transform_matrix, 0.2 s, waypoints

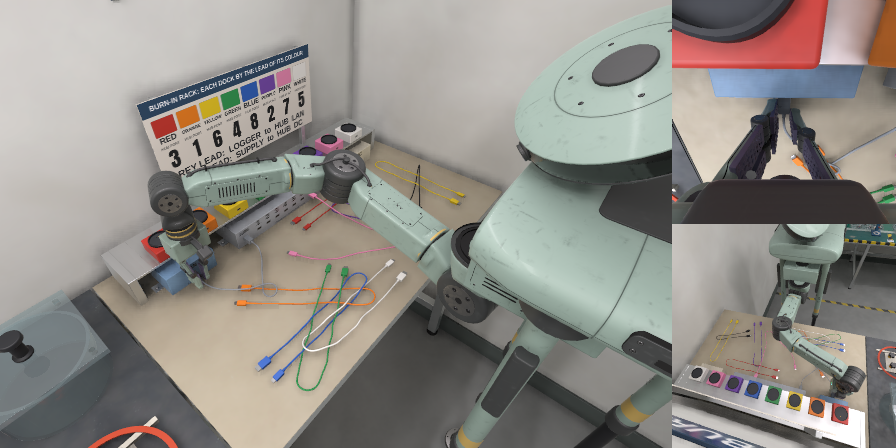R 752 302 892, 0 0 -100, 1 -100 0, 14. Base. Camera 123 525 1582, 49 -56 -67, -76 -66 -1
matrix: 1.000 0.013 0.001 0.752 0.013 -1.000 -0.001 0.302 0.001 0.001 -1.000 0.892; gripper: 0.014
base: 0.000 0.000 0.000

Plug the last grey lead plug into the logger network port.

matrix: 1.000 0.014 0.001 0.754 0.014 -1.000 -0.001 0.302 0.001 0.001 -1.000 0.890; gripper: 0.007
